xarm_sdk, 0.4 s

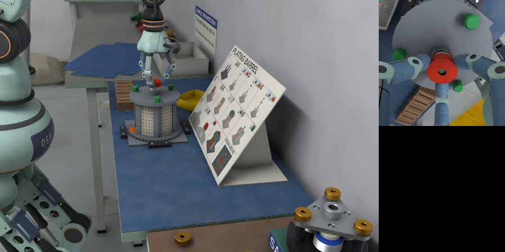R 382 57 168, 0 1 -100, -93 -37 -1, 31, tips 0 -24 146, 21 12 146, -20 11 146. Base. Camera 585 -1061 556, -8 90 -43, 99 10 3
arm.set_servo_cartesian([382.3, 56.9, 167.9, -179.5, 0.6, -68.6])
arm.set_gripper_position(185)
arm.move_thumb(0.0, -23.7, 146.2)
arm.move_index(20.6, 12.0, 146.0)
arm.move_middle(-19.9, 11.4, 146.3)
base.move(0.0, 0.0, 0.0)

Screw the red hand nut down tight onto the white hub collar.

arm.set_servo_cartesian([382.3, 56.9, 168.3, -179.4, 0.4, -51.8])
arm.set_gripper_position(265)
arm.move_thumb(0.0, -30.7, 146.4)
arm.move_index(26.9, 15.2, 146.2)
arm.move_middle(-26.6, 15.6, 146.6)
base.move(0.0, -0.1, 0.0)
